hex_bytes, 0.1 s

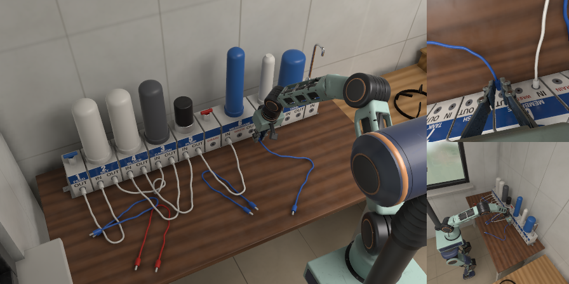R 166 1231 1156, -13 95 29, -91 0 -41, 14. Base. Camera 1298, -1 74 68, 100 1 0

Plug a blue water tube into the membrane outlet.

7D17F983A800800800FFF800800800
